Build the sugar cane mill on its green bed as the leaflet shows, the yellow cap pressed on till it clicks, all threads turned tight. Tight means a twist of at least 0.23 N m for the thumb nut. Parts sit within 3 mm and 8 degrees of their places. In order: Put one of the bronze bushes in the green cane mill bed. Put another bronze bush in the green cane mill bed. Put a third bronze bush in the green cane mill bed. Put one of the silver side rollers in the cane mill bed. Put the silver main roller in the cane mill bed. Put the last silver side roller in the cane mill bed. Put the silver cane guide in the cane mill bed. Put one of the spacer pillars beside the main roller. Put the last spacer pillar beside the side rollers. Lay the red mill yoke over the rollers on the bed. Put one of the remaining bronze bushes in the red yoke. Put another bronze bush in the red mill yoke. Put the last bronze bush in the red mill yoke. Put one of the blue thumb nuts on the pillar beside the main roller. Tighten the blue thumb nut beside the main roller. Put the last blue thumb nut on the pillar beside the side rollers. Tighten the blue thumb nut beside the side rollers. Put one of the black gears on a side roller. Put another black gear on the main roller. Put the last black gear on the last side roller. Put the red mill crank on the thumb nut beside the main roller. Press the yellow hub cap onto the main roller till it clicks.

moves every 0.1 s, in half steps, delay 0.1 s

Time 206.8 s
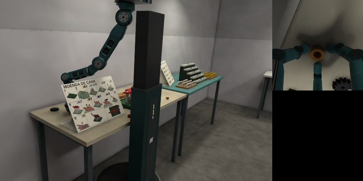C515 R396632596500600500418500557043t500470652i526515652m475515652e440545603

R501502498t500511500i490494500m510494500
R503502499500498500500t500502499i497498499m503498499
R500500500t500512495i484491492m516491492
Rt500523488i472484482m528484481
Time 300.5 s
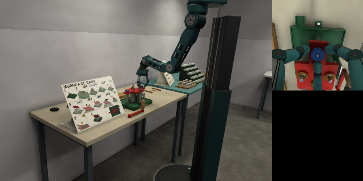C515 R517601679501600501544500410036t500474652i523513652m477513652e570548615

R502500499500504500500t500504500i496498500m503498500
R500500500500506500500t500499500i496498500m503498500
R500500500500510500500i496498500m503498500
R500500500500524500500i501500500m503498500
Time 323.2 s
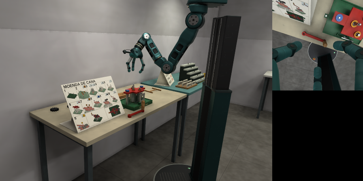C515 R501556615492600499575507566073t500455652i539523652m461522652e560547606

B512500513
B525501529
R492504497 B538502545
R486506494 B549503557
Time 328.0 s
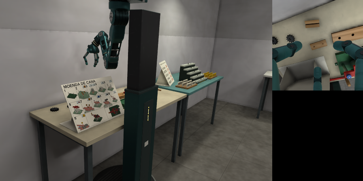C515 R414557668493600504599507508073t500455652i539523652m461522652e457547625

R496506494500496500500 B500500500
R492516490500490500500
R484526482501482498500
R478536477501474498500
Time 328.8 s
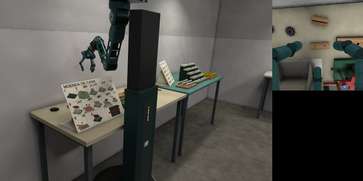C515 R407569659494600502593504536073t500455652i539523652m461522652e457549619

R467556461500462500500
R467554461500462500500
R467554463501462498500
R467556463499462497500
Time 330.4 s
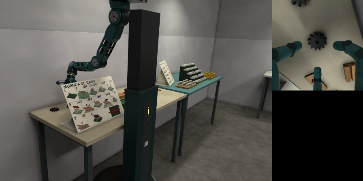C515 R380619628500600500511500599073t500455652i539523652m461522652e438544613

R499518497
hold
hold
hold
R500502500500506500500
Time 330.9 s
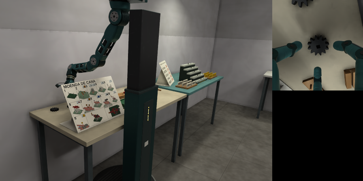C515 R380622627500600500509500600073t500455652i539523652m461522652e435542614

R500504500500512500500
R502510501500518500500
R502514501502524501500
R501518503502528501500
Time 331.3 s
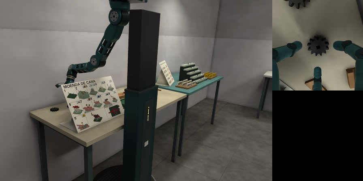C515 R380623627500600500517500599073t500455652i539523652m461522652e436543614

R499518502500530500500
R500520500500530500500
R500520500500530500500
R500518500499528502500
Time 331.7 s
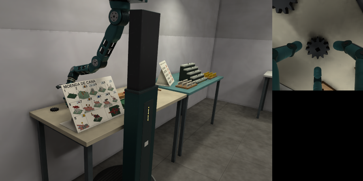C515 R380627628501600500535500594073t500455652i539523652m461522652e438545613

R500516500501526503500
R502514501502522501500
R500512500500516500500
R500512500500508500500
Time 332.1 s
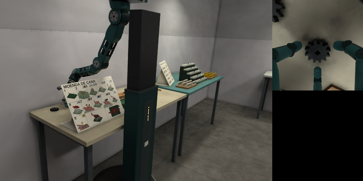C515 R380631628500600500554500584073t500455652i539523652m461522652e441546611

R500512500
hold
R500502500
hold
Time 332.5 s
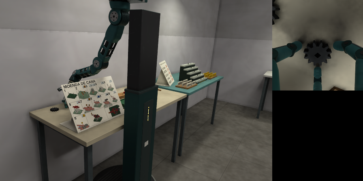C515 R380633628500600500557500582073t500455652i539523652m461522652e441546612

R500500500500502500500
hold
hold
R500500500500498500500t500502500i498499500m502499500
R498498499t500508500i493496500m507496500
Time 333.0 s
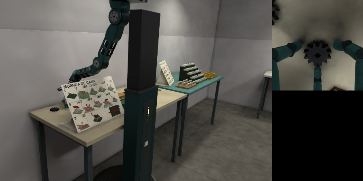C515 R380633628500600500558500581073t500455652i539523652m461522652e441546612

Rt500511500i490494500m510494500
Rt500511500i490494500m510494500
Rt500511500i490494500m510494500
Rt500507498i491495497m509495497
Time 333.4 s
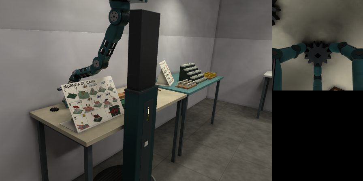C515 R380633628500600500557500582052t500466652i530517652m470517652e440546612

Rt500517493i478487489m523487489
Rt500527486i466480478m535480477
Rt500529485i465480477m536479476
Rt500528486i466480478m535480477
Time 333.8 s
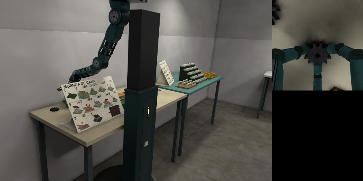C515 R380633627500600500557500582044t500470651i526515651m474515652e440546612

Rt500527487i467481479m534480478
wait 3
R503494503500498500500
R505486509500496500500
R515480520500490500500
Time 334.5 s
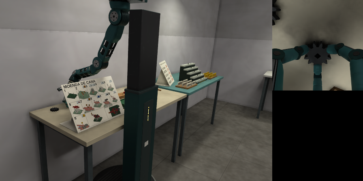C515 R380633628500600500557500582042t500471651i526515651m475515651e441546612

R526474534500484500500
R542472552500476500500
R552472564500470500500
R560474570500466500500
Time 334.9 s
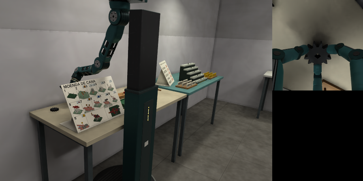C515 R385628635500600500547500588042t500471651i526515651m475515651e443546614

R566476572503464499500
R566478572505464498500
R566482572507462499500
R565486569507462499500
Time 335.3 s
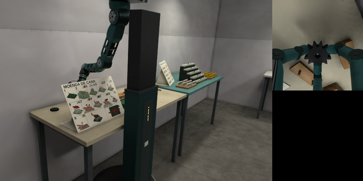C515 R398623650499600502523498597042t500471651i526515651m475515651e447545620

R563490569508464497500
R561492568508464497500
R558496562508466497500
R536498536507478499500
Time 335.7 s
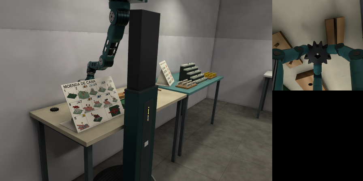C515 R412621665498600507496493600042t500471651i526515651m475515651e449544627

R514498513
hold
hold
hold
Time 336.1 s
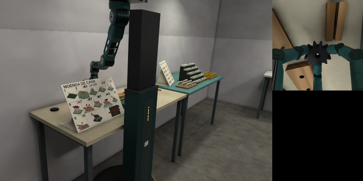C515 R417620670497600509486490599042t500471651i526515651m475515651e450543628

hold
R524500524505486498500
R550498549508472497500
R564496556510464498500
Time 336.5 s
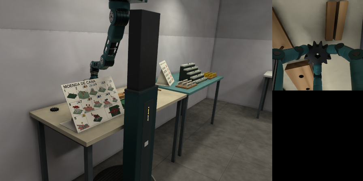C515 R418621672498599511483489598042t500471651i526515651m475515651e450543629

R568496549510464498500
R572496540508464497500
R575494532509464495500
R578492522507464494500
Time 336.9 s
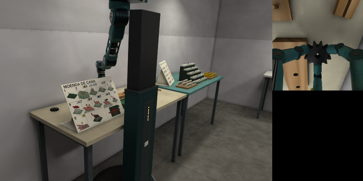C515 R432620683495599516458483589042t500471651i526515651m475515651e455543631

R581490515506464492500
R583486512504464491500
R584480508502464490500
R587472503501464489500
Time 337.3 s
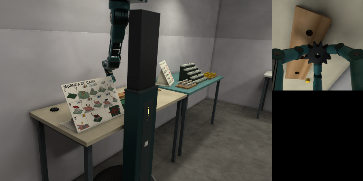C515 R449618687495598519435482574042t500471651i526515651m475515651e462546627

R588464496499466488500
R587454492499466488500
R587444487499466488500
R583438481497468488500
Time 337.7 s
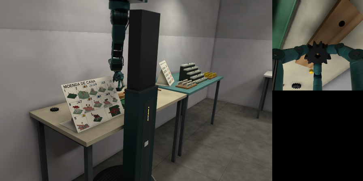C515 R468611687497598517417488555042t500471651i526515651m475515651e468549622

R582434476496470489500i467480480m533479478
R577432472495472491500i467480480m533479478
R575434466493474492500t500527486i467480480m533479478
R575440457489478495500i467480480m533479478
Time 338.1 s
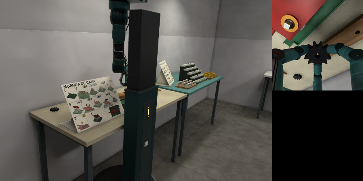C515 R486597682500599514406495535042t500471651i526515651m475515651e472552615

R573448447488480497500i467480480m533479478
R573460437487482499500i467480480m533479478
R572476430487484499500t500527487i467480480m533479478
R563500430489486499500i467480480m533479478
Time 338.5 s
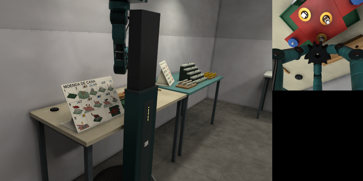C515 R502586671500600507402499520042t500471651i526515651m474515651e476553610

R549518441491490500500i466481479
R530526463494494499500t500522489m534480478
R511524485
R502516496
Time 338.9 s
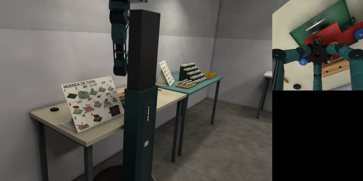C515 R513588659500600500401500513039t500475649i525515651m475515651e477554602

hold
hold
hold
R498510499500494500500
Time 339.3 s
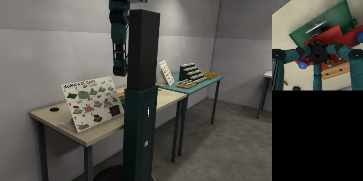C515 R513590658500600500401500513039t500475649i525515651m475515651e477554601

R498524499500490500500
R499534497
R501536498502498501500
R500528500
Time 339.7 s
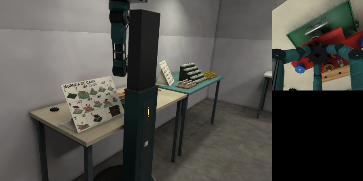C515 R513596658500600500400500508039t500475649i525515651m475515651e476555599

R500518500
R498508499
hold
hold
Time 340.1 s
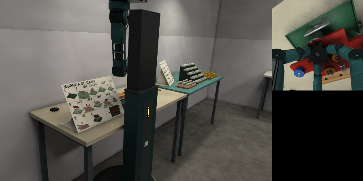C515 R513598658501600501400501508039t500475649i525515651m475515651e476555598

hold
R497508501499498502500
hold
hold
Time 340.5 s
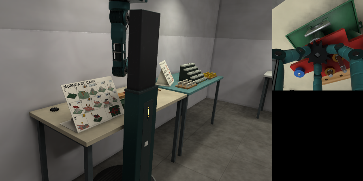C515 R513598658501600500400501508039t500475649i525515651m475515651e475555598

hold
R498494499
R498480499
R499468502
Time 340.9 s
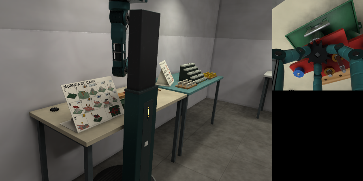C515 R513598658501600500400501507039t500475649i525515651m475515651e475555598

R500466500
R499478497
hold
R499498502499500502500
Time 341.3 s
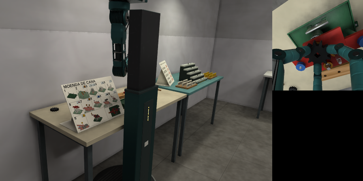C515 R513593658500600500400500507039t500475649i525515651m475515651e476555599

hold
hold
R503508499
R503518499499502497500
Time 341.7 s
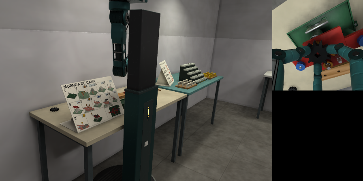C515 R513593658500600500400500507039t500475649i525515651m475515651e476555600

R501522498
R500518500
R500510500
hold
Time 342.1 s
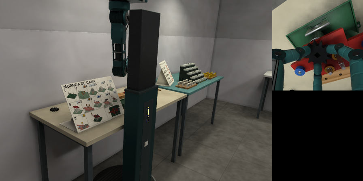C515 R513597658501600499400501508039t500475649i525515651m475515651e476555599

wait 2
R500506500
R500514500
R500512500
hold
